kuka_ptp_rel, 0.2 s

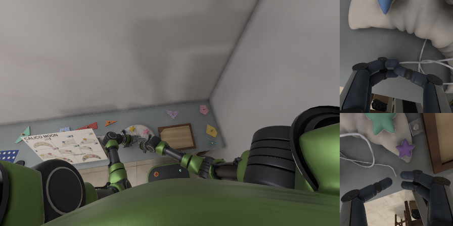R joints -54 -2 79 18 -39 152, 308 124 31, 0 0 -100, -32 -95 1, 15, tips 0 -16 129, 12 16 131, -12 16 131. L joints 22 -9 83 40 -83 73, 374 263 17, 0 0 -100, 23 -97 0, 0, tips 0 4 126, 12 -4 129, -12 -1 129. Torso joints 766. Base. Head -8 62. Camera 96 -8 993, 46 -7 -88, -14 -99 0

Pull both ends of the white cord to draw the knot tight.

R: PTP_REL {A1 0.26, A2 1.26, A3 -3.57, A4 0.27, A5 2.33, A6 0.01}
R: GRIP(15.5)
L: PTP_REL {A1 0.01, A2 0.04, A3 -0.05, A4 0.00, A5 -0.01, A6 -0.01}
